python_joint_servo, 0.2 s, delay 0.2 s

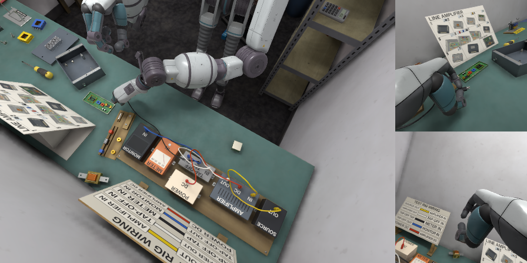R joints 44 20 -16 134 11 -77 37, 683 -99 1235, 61 30 -73, 78 -5 63, 5, tips 24 40 133, 26 77 135, 9 54 93. L joints 44 7 -47 93 25 -60 28, 653 -227 843, -6 -35 -93, -88 46 -12, 0, tips 24 -44 133, 27 -70 135, 9 -55 78. Torso joints 528. Base. Camera 932 239 1650, -31 -11 -94, -40 92 3
right.servo_j([0.770, 0.348, -0.282, 2.339, 0.200, -1.341, 0.641])
right.gripper.move(0.005)
right.move_thumb(0.024, 0.040, 0.133)
right.move_index(0.026, 0.077, 0.135)
right.move_middle(0.009, 0.054, 0.093)
left.servo_j([0.773, 0.121, -0.827, 1.623, 0.442, -1.039, 0.497])
left.gripper.move(0.000)
left.move_thumb(0.024, -0.044, 0.133)
left.move_index(0.027, -0.070, 0.135)
left.move_middle(0.009, -0.055, 0.078)
torso.move(0.528)
base.move(0.000, 0.000, 0.000)

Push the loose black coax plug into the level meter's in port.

right.servo_j([0.768, 0.348, -0.282, 2.339, 0.199, -1.341, 0.641])
right.move_thumb(0.025, 0.040, 0.133)
right.move_middle(0.009, 0.054, 0.092)
left.servo_j([0.878, 0.245, -0.886, 1.768, 0.493, -1.121, 0.335])
left.gripper.move(0.001)
left.move_thumb(0.026, -0.054, 0.128)
left.move_index(0.029, -0.060, 0.130)
